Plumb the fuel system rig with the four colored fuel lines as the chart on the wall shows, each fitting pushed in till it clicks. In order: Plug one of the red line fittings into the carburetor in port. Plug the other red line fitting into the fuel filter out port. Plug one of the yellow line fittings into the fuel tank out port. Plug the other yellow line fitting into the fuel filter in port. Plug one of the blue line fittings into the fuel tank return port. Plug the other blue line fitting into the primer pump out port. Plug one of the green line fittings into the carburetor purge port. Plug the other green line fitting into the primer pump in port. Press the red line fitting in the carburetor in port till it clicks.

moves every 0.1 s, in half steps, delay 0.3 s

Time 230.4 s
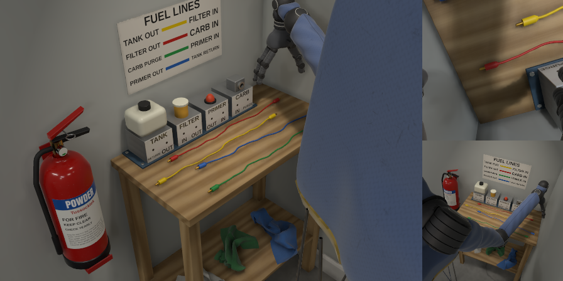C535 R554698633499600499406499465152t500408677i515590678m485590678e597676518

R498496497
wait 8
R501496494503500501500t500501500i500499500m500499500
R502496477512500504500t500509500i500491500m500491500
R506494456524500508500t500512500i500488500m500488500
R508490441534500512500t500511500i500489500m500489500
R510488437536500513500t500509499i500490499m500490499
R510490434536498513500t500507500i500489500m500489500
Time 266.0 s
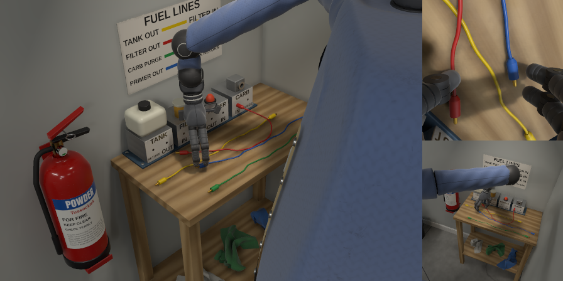C535 R478723549503598481515480403078t500449676i515550678m485550678e565581540

R538500507
R538498507t500498500
R540498508
R539500506
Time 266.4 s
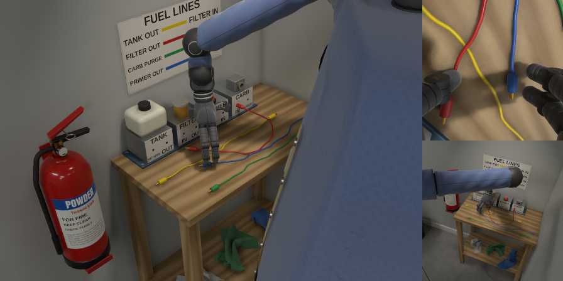C535 R485723551503598481515481403078t500450677i515550678m485550678e572580540

R534498505
R529498505
hold
R506498498
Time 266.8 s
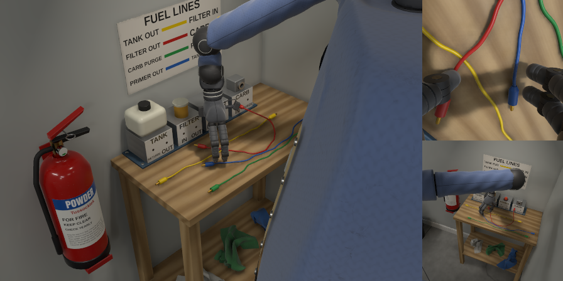C535 R493723553502598481515481403078t500449676i515550678m485550678e578580539

hold
hold
hold
R501482497
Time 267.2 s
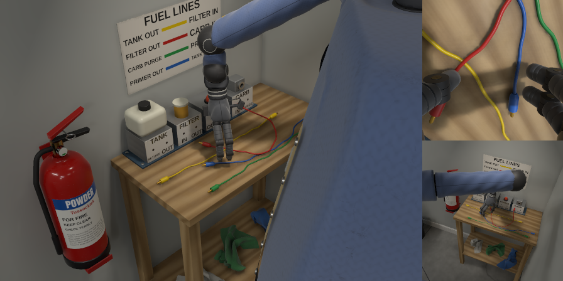C535 R496723554503598481515481403079t500449676i515550678m485550678e581579538

R501468497499502498500
R501458497502502499500
R499456498506502501500t500501500
R494452502510504501500
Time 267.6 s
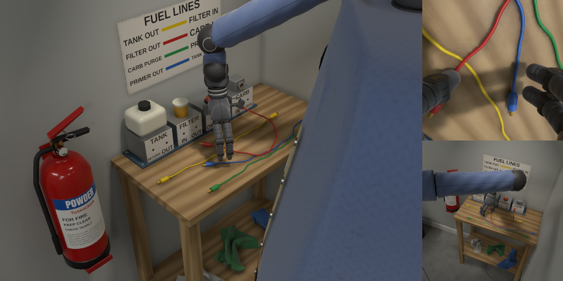C535 R496721554503598481515481403079t500448677i515550678m485550678e582579538

R485452507513504501500
R469462522517504501500
R457476537520504502500
R455486538517504501500
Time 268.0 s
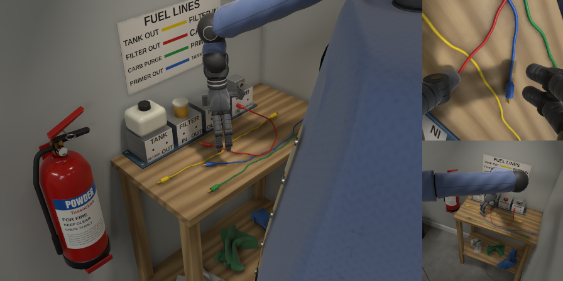C535 R495712554502599486512485402079t500449677i515550678m485550678e586577538

R464490530513504501500
R479492516508502502500
hold
hold
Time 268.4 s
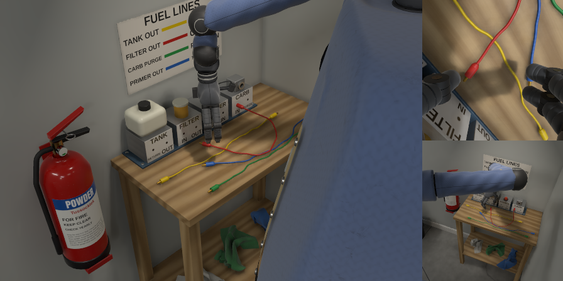C535 R487708562501600497510497400079t500449677i515550678m485550678e583576538

hold
R503504501502508499500t500504499i500496499m500496499
R500514504502514499500t500510491i500488487m500488487
R500518504500516500500t500512486i500488486m500488486
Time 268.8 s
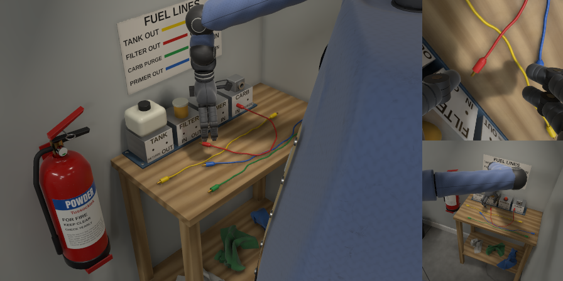C535 R486708563500600500509500400079t500449677i515550678m485550678e582576539

R500516504500516500500t500512484i500488485m500488485
R503516505500516500500t500510489i500490491m500490491
R503516505501516502500i500489496m500489496e483502503
R502516503501514502500i500491498m500491498
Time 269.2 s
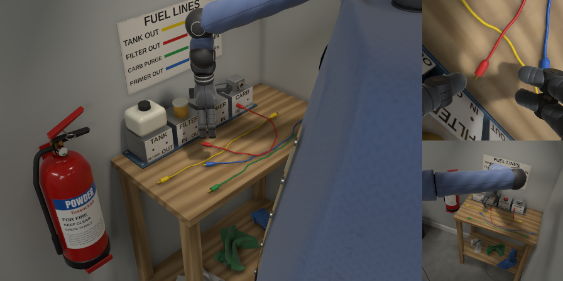C535 R485711565500600500499500400055t500460667i515537666m485537666e580577539

R500514504503514501500t500502500
R502518503502516499500t500503501i500496500m500496500
R500516504500516500500t500506501i500497500m500497500
R502516503500516500500t500503500i500499500m500499500
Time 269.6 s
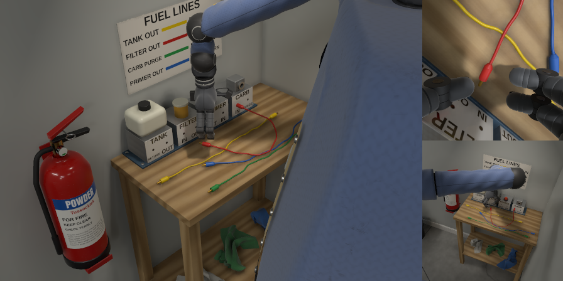C535 R486715566500600500488500401035t500468658i515526660m485526660e578577539

R502518503501516502500t500507497i500496498m500496498
R501518502501516502500t500500499i500499500m500499500
R500516500500516500500t500504498i500495498m500496498
R501516497502516499500t500501501i500501501m500501501
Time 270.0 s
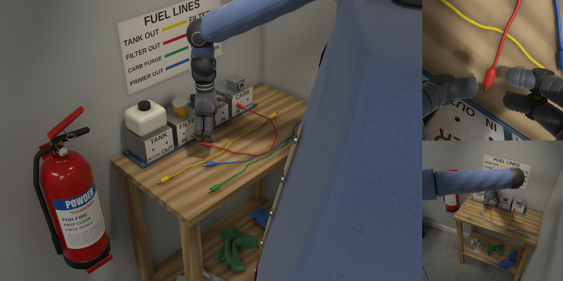C535 R486719568501600500478500402028t500473659i515523660m485523660e576579539

R502518496502514499500t500502500i500499500m500499500
R502518496500510500500t500500501i500502501m500502501
R501518497501508502500t500500501i500502501
R501518497
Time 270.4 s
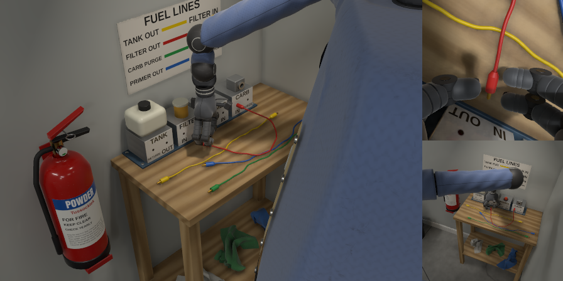C535 R486724568501600500466501406022t500476657i515520659m485521659e574581539

R502516496
R501514497
R501512497
R501506497
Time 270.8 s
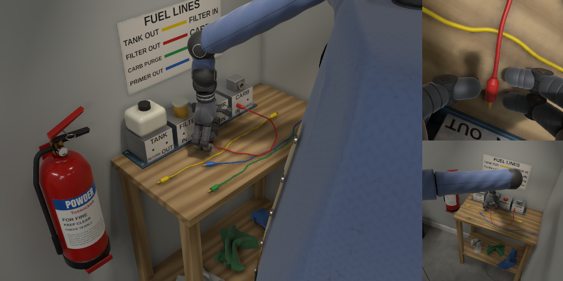C535 R486729568501600500461501408024t500476658i515522660m485522660e573582539

hold
hold
Rt500505500i500495500m500496501
R502498499500502500500
Rt500505500
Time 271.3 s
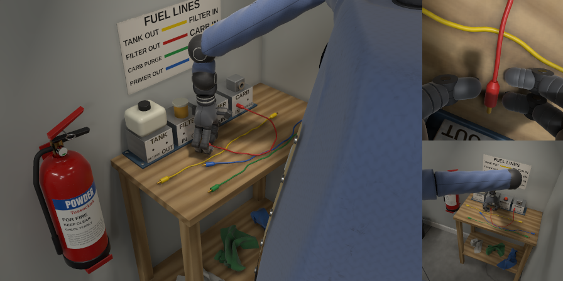C535 R486731568500600501461501408024t500476658i515522660m485522659e572583539

Rt500503500i500495500m500495500
Rt500503500i500495500m500495500
Rt500503500
Rt500500501i500495500m500500501
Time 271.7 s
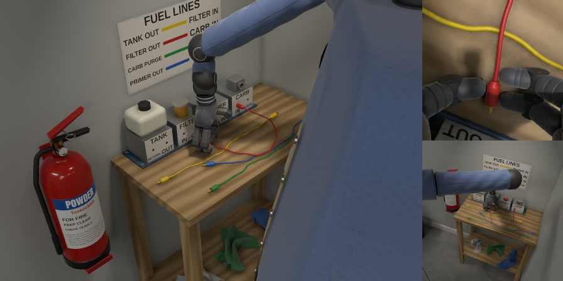C535 R486731568500600500460500408015t500481658i515518660m485518660e572583539

Rt500498500i500495500
Ri500495500m500501500
R501500497i500495500
Ri500495500
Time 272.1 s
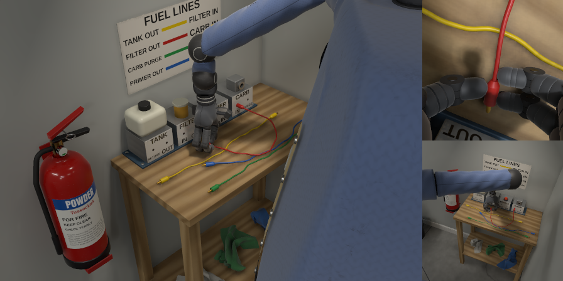C535 R486731568500600500460500408009t500483659i515514660m485515660e572583539

Ri500495500
Ri500495500
Rt500501500i500499500
Rt500508497i500495497m500495498
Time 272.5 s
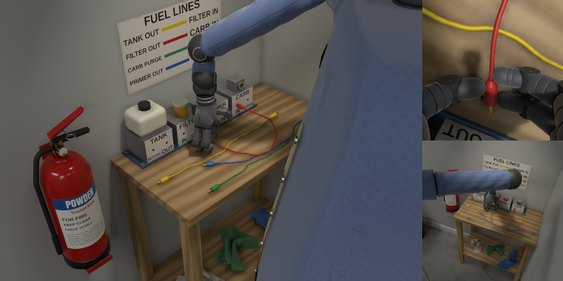C535 R485731568500600500460500408010t500480659i515509660m485516660e572583539

Rt500515493i500490494m500490495
Rt500519489i500486491m500486493
Rm500486493
Ri500485491
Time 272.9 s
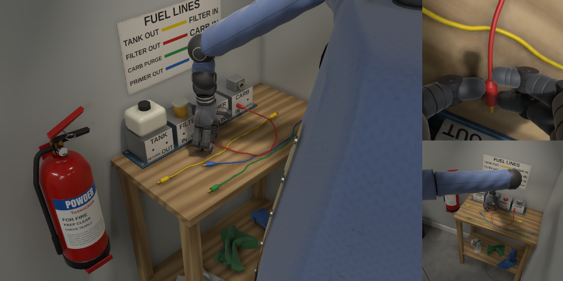C535 R485731568500600500460500408008t500482658i515508660m485515659e572584539

Rt500515491i500486492
hold
hold
R502484496
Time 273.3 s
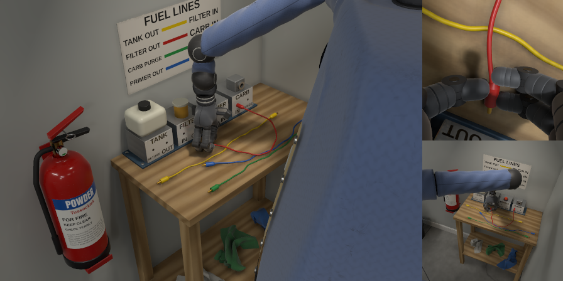C535 R485731568500600500460500408003t500485657i515508659m485514659e572584539

R502470496
R501458497500504500500
R499452498500510500500
R500438500500520500500
R502424499500528500500
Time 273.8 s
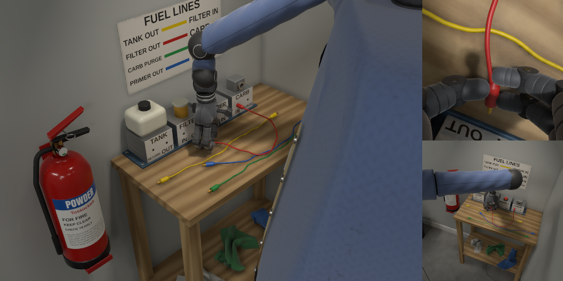C535 R486728568500600500460500408003t500485657i515508660m485514659e573583539

R510426494500530500500
R517440489500526500500
R516470492499520498500
R511498498499514498500
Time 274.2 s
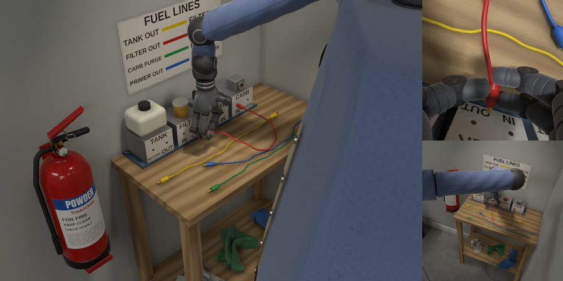C535 R486715568500600500446500416003t500485657i515508660m485515659e578580539

R498526508e473506505
R487542517t500514492i500486492
R481538519t500511494i500489494m500489495
R489528512t500512493i500488493
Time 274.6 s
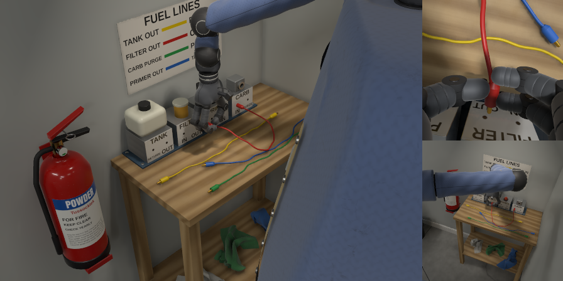C535 R489712567500600500436500423003t500485657i515507660m485514659e583578538

R494512506t500514492i500486492m500487493
Rm500487493
Rt500511495i500489494m500489495
hold
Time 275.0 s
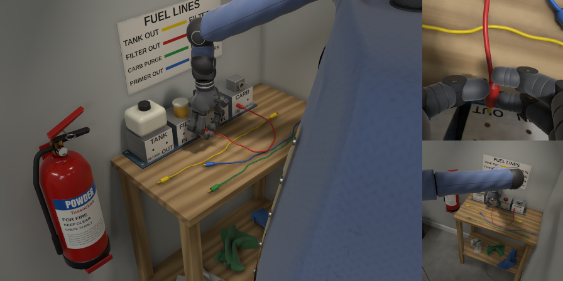C535 R486720571501600499436500423003t500485657i515507660m485515660e576580539

Rt500511494
Ri500488493
hold
R496496500501504502500
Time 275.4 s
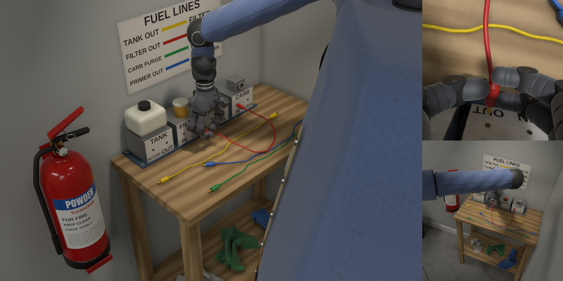C535 R486720571500600500436500423003t500485658i515507661m485515660e575580539

R488496503502506503500
R485496507502506503500
R486496509504504502500
R488496507
R492496505
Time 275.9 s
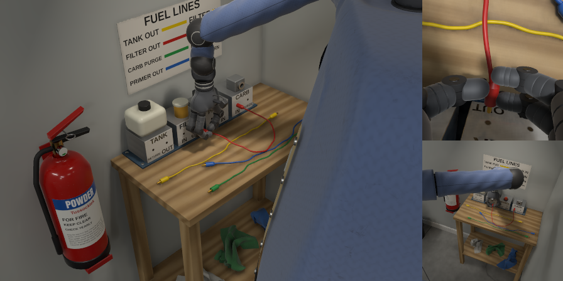C535 R484720572499600500434500425003t500485658i515507661m485514660e575580539

R494496506
R496498505
R497498502
Rt500513493i500487492m500488494
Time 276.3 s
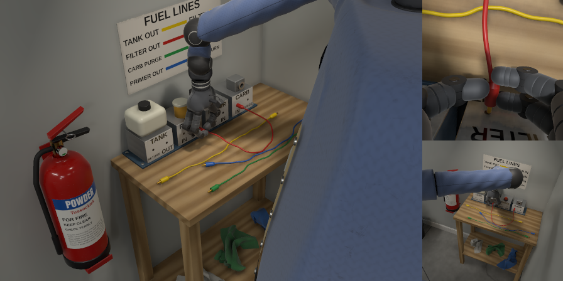C535 R481720574498600502433500426003t500485658i515507661m485514660e573581539

Rt500515492i500485491m500486493
Rt500516490i500484490m500485492
hold
R497496502t500516490
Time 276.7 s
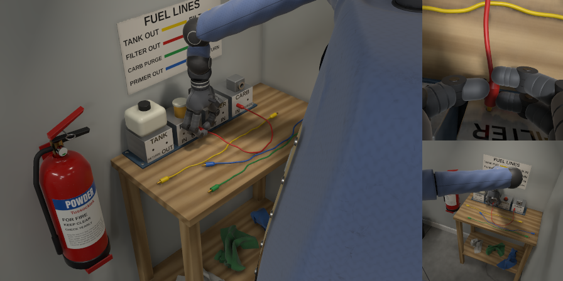C535 R481720575498600502433500426003t500485657i515508661m485514660e572581540

R493496504
R491496508
R488496510
R486494511
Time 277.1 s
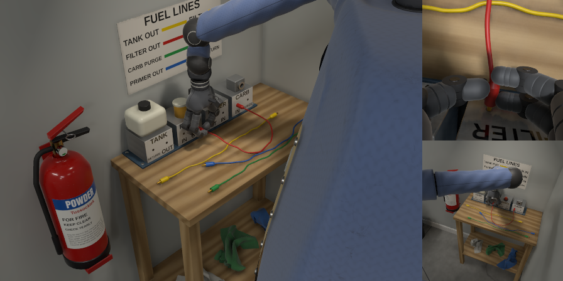C535 R481720575498600502433500426003t500485657i515507661m485514660e572581540

R485494514
R485494514
R487494513
R487492513
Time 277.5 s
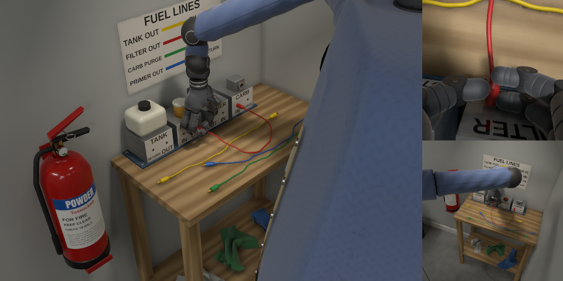C535 R480720577499600502433500426002t500486657i515507661m485514660e570582540

hold
R489492509
R493494504
R497494499
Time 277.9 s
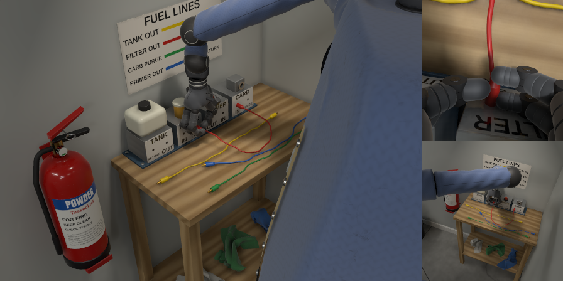C535 R479720577499600502433501425002t500486657i515507661m485514660e569582540

R499494498
R499496498
R498494497
hold
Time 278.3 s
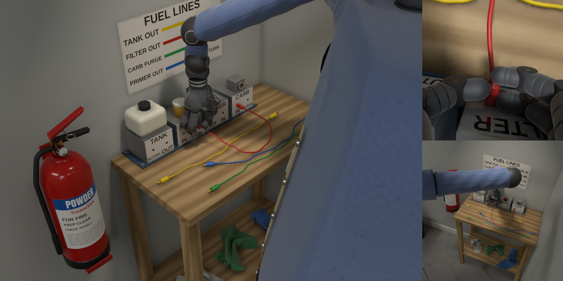C535 R479720577498600502433501426002t500486657i515507661m485514660e570582540

hold
Rt500516491
Rt500510494i500491493m500490494
Rt500499499i500505497m500500498
Rt500491501i500512498m500507500
R501496497t500490502i500514499m500509500
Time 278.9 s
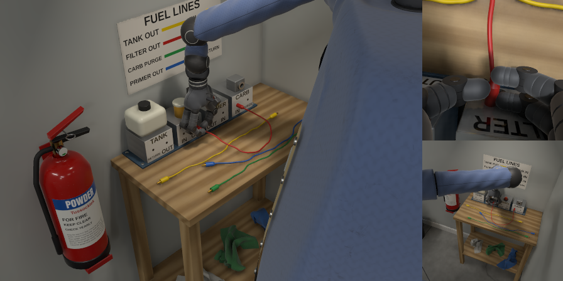C535 R479720577498600502433500426002t500486657i515507661m485514660e570582540

Rt500491502i500512499m500509500
Rt500496501i500506501m500507501
Rm500505500
Rt500501499
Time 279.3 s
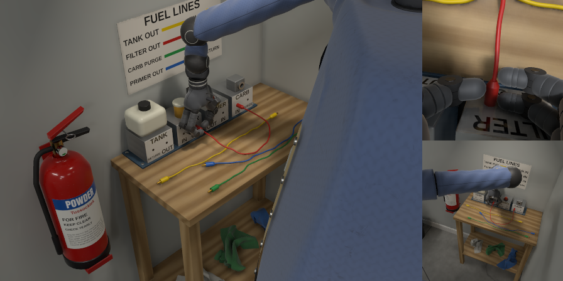C535 R479720577498600502433500426016t500479658i515517659m485518660e570582540

Rt500501500i500499500
Rm500500501
Rm500499500
hold
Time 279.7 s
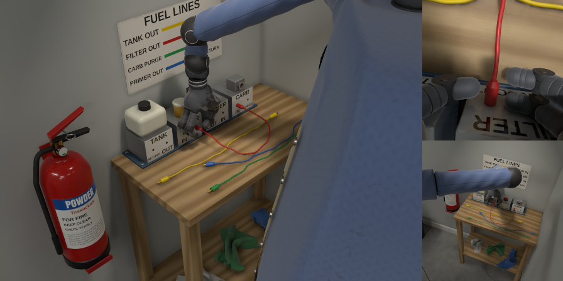C535 R479720577498600502433500426027t500475658i515523660m485526660e570582540

R501494497m500498500
R502484496m500498500
R506472494m500497500
R508464490500496500500
R510460486500488500500e510486501
R511454484499476498500
